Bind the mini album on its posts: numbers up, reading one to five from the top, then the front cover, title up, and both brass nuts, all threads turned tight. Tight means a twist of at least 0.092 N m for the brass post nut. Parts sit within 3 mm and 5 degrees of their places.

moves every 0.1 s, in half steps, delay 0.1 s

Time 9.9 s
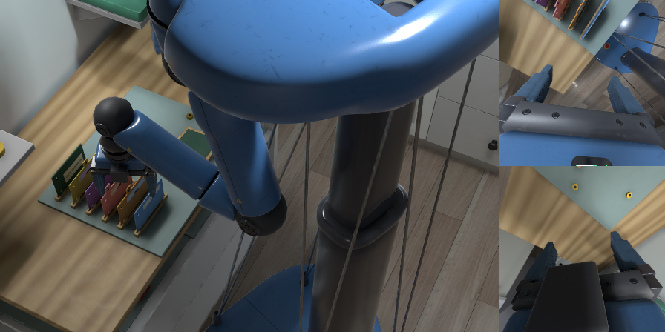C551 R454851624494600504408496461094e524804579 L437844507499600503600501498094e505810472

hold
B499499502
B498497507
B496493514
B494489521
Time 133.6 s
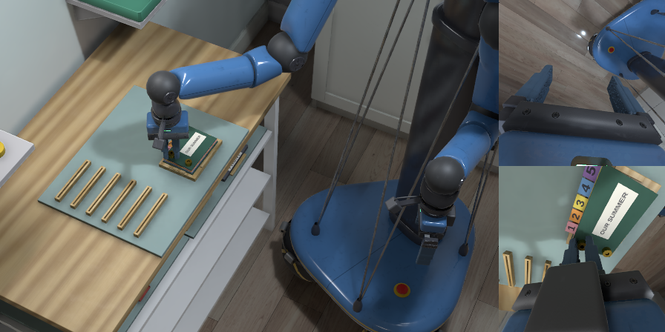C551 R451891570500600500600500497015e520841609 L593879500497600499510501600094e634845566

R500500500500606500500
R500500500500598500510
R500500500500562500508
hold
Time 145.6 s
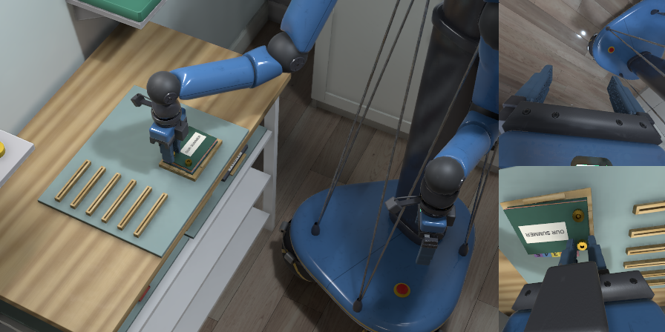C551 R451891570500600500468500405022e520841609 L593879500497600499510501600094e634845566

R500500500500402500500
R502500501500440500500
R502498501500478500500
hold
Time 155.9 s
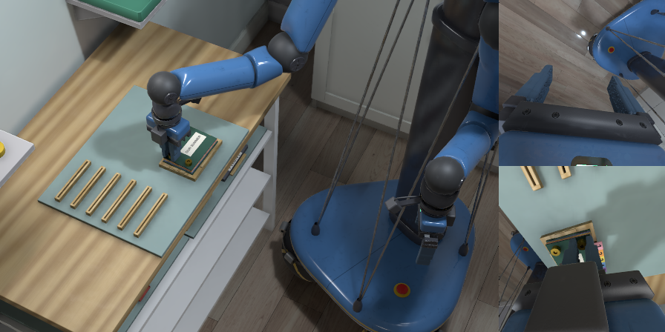C551 R451891570500600500423500563015e520841609 L593879500497600499510501600094e634845566

R500500500500606500500
R500500500500604500500
R500500500500604500500
R500500500500606500500
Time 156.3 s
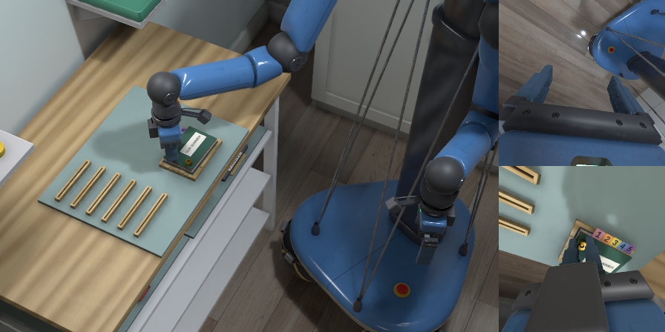C551 R451891570500600500491500600015e520841609 L593879500497600499510501600094e634845566

R500500500500606500500
R500500500500606500500
R500500500500604500500
R500500500500604500500
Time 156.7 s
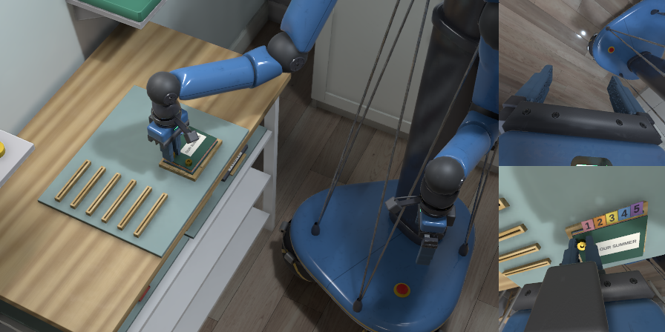C551 R451891570500600500565500576015e520841609 L593879500497600499510501600094e634845566

R500500500500604500500
R500500500500606500500
R500500500500606500500
R500500500500604500500
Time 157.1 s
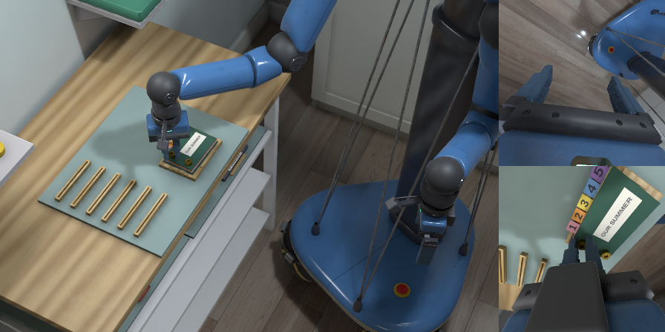C551 R451892570500600500600500506015e520841609 L593879500497600499510501600094e634845566

R500500500500606500500
R500500500500606500500
R500500500500598500510
R500500500500562500507
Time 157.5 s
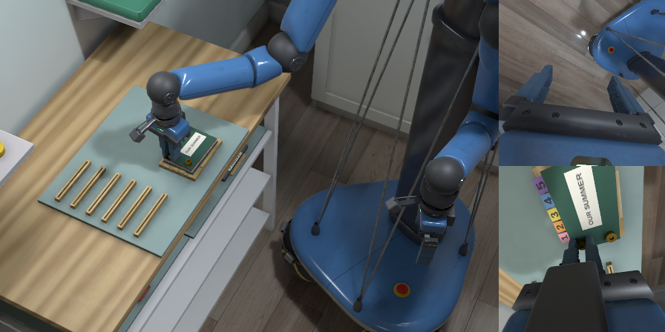C551 R451892570500600500575500434015e520841609 L593879500497600499510501600094e634845566

hold
hold
hold
hold
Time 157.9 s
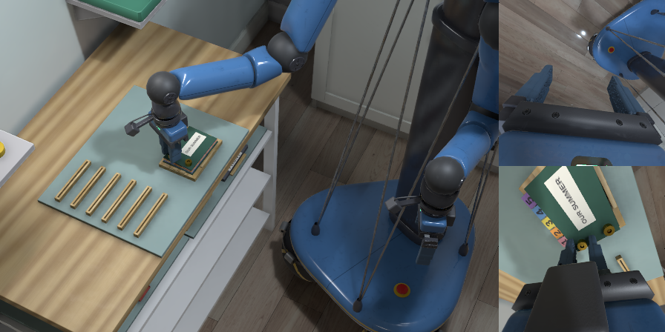C551 R451892570500600500562500422022e520841609 L593879500497600499510501600094e634845566

hold
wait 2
R500498500500458500500
R500498500500414500500
R500500500500398500500
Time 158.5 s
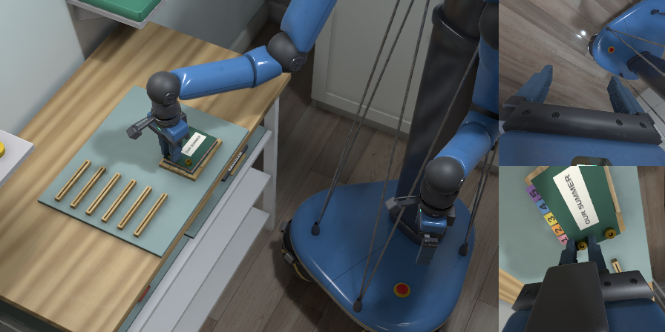C551 R451891570500600500578500437022e520841609 L593879500497600499510501600094e634845566

R500500500500396500500
R500498500500396500500
R500498500500396500500
R500498500500396500500
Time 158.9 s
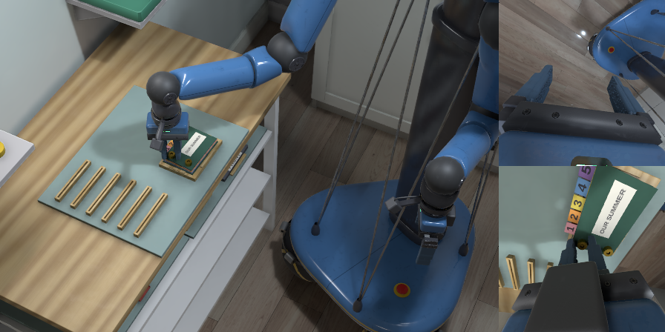C551 R451891570500600500599500510022e520841609 L593879500497600499510501600094e634845566

R502500501500404500500
R502500501500440500500
hold
R500498500500496500500
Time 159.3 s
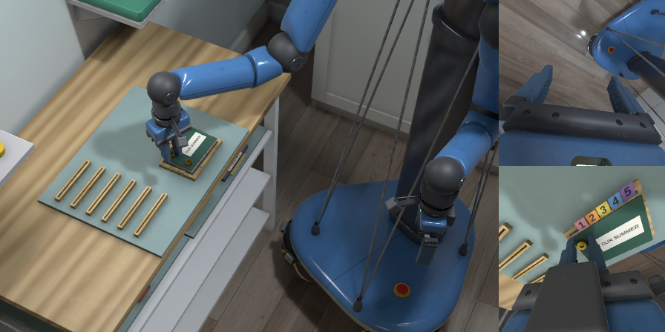C551 R451891570500600500579500562022e520841609 L593879500497600499510501600094e634845566

R500500500500500500492
hold
R500500500
hold
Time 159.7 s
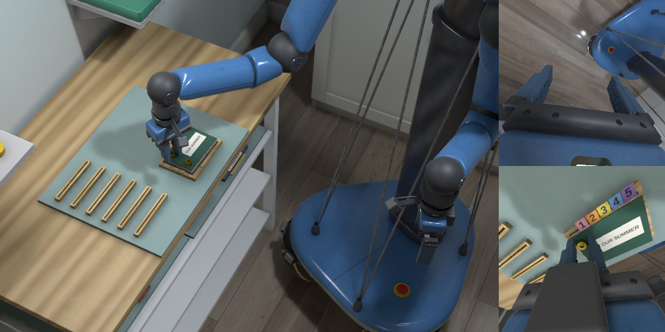C551 R451891570500600500579500562022e520841609 L593879500497600499510501600094e634845566

hold
R500498500500500500493
hold
hold
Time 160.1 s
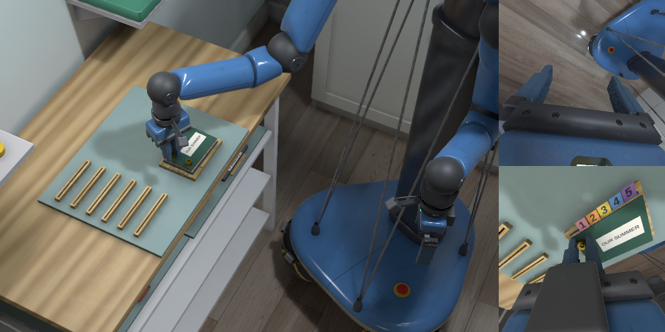C551 R451891570500600500579500562015e520841609 L593879500497600499510501600094e634845566

R500500500500506500500
R500500500500544500500
R500500500500584500500
R500500500500600500500
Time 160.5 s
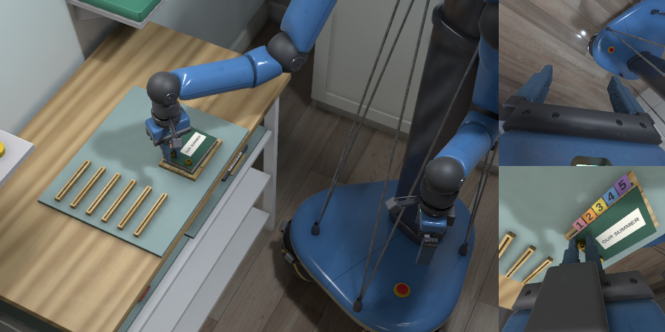C551 R451891570500600500590500543015e520841609 L593879500497600499510501600094e634845566

R500500500500604500500
R500500500500604500500
R500500500500604500500
R500500500500606500500
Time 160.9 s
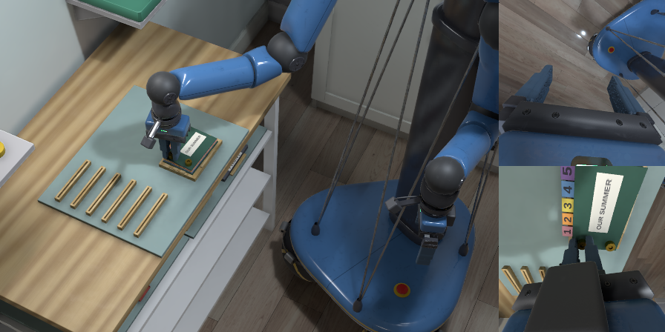C551 R451891570500600500595500468015e520841609 L593879500497600499510501600094e634845566

R500500500500600500500
R502500501500562500500
R502500501500522500500
hold
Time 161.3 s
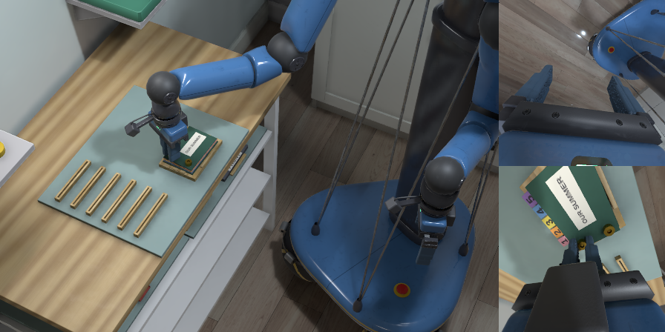C551 R451891570500600500562500422015e520841609 L593879500497600499510501600094e634845566

hold
R500500500500500500513
hold
hold
hold
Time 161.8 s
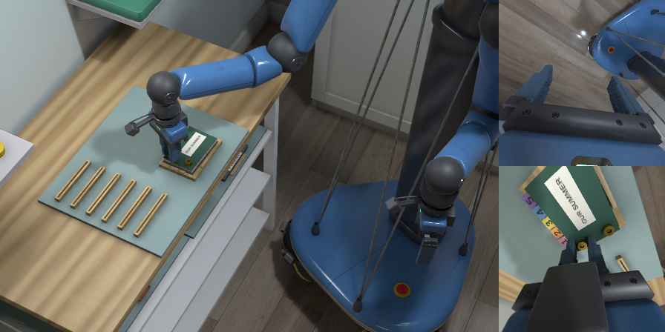C551 R451892570500600500562500421028e520841609 L593879500497600499510501600094e634845566

hold
hold
R500492500
R500480500
R510468506497498505532
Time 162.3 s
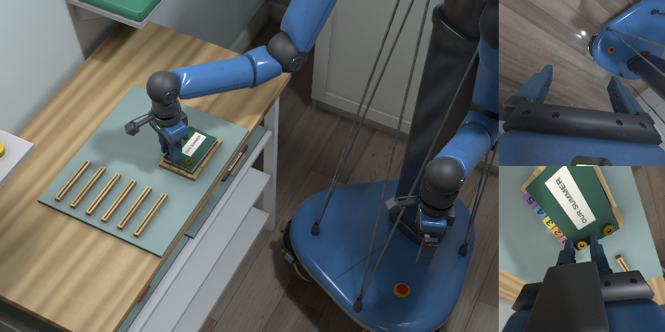C551 R451890570500600500562500421028e520841609 L593879500497600499510501600094e634845566

R527462516492496516500
R544458524487494525500
R552454529485492528500
R556454531484492530500
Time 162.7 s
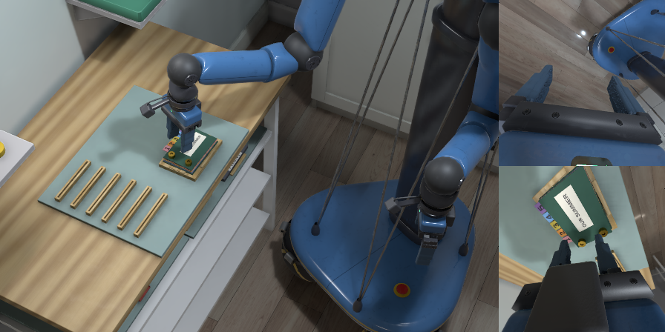C551 R458882574487599493564503424051e530846614 L593879500497600499510501600094e634845566

R556454531483492532500
R554456530486492531500
R549458527488494528500
R534470521490496520500
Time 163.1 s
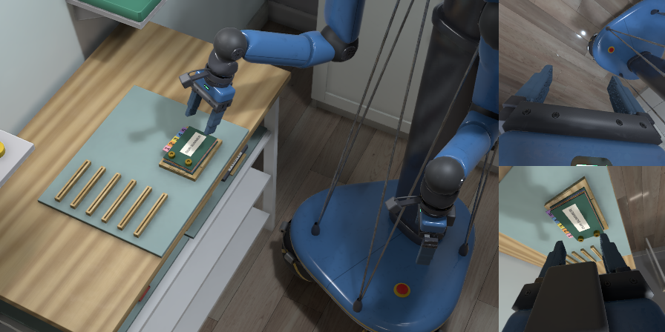C551 R468873580467593482567509426060e552849626 L593879500497600499510501600094e634845566

R515486509494498510500
hold
R498500499
hold
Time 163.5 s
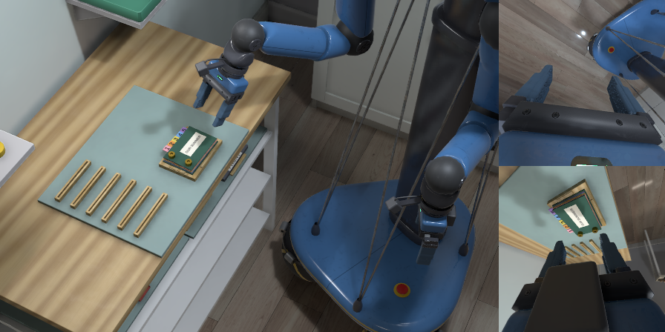C551 R473869582459588477567512427060e561849631 L593879500497600499510501600094e634845566

hold
hold
hold
hold
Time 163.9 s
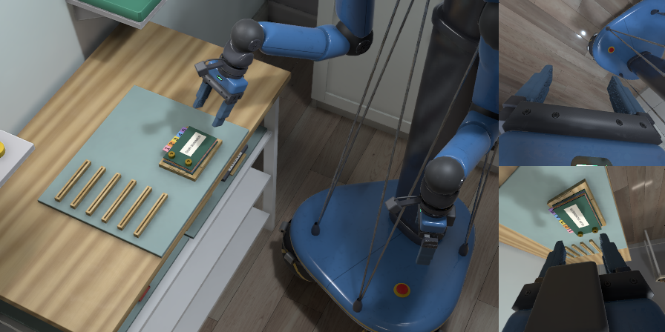C551 R473869582459588477567512427060e561849631 L593879500497600499510501600094e634845566

hold
hold
hold
hold
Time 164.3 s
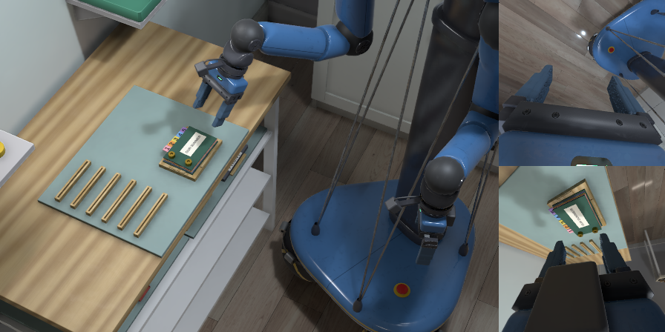C551 R473869582459588477567512427060e561849631 L593879500497600499510501600094e634845566

hold
hold
hold
hold
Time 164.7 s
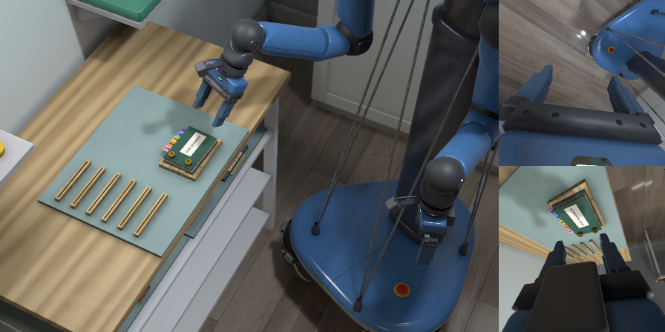C551 R473869582459588477567512427060e561849631 L593879500497600499510501600094e634845566

done
